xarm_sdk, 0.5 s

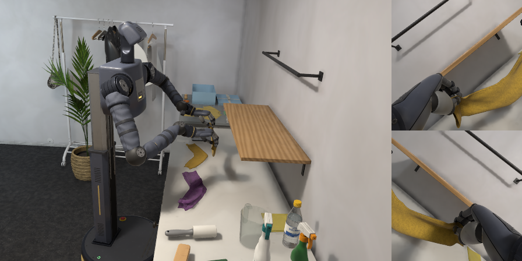R 538 -33 346, 53 20 -82, 77 30 57, 0, tips 16 51 120, 21 60 126, 3 54 124, -13 52 122, -27 54 110. L 486 256 345, 56 -2 -83, -83 2 -56, 0, tips 14 -48 121, 22 -58 126, 3 -56 125, -13 -51 122, -27 -53 109. Base. Camera 683 -1699 1042, -14 93 -35, 98 17 6
right.set_servo_cartesian([537.9, -33.5, 346.5, 145.5, 0.3, 111.4])
right.set_gripper_position(0)
right.move_thumb(15.8, 51.0, 119.9)
right.move_index(21.2, 59.8, 125.5)
right.move_middle(3.3, 54.2, 124.1)
right.move_ring(-12.5, 52.2, 122.0)
right.move_little(-27.2, 54.1, 109.5)
left.set_servo_cartesian([486.0, 255.8, 345.3, -145.7, 0.0, -91.7])
left.set_gripper_position(0)
left.move_thumb(13.9, -48.5, 120.8)
left.move_index(21.9, -58.2, 125.7)
left.move_middle(3.0, -56.1, 124.5)
left.move_ring(-12.5, -51.1, 121.8)
left.move_little(-27.1, -53.5, 109.3)
base.move(0.0, 0.0, 0.0)

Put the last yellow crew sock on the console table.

right.set_servo_cartesian([533.9, 26.6, 334.0, 145.5, 0.4, 111.4])
right.move_thumb(21.5, 81.3, 98.9)
right.move_index(19.9, 34.2, 113.9)
right.move_middle(4.6, 44.5, 118.5)
right.move_ring(-12.5, 52.1, 122.0)
left.set_servo_cartesian([482.2, 317.3, 332.4, -145.8, 0.0, -91.6])
left.move_thumb(21.2, -81.3, 98.9)
left.move_index(19.0, -32.7, 113.4)
left.move_middle(4.4, -44.7, 119.1)
left.move_ring(-12.5, -51.0, 121.8)
left.move_little(-27.2, -54.2, 109.3)
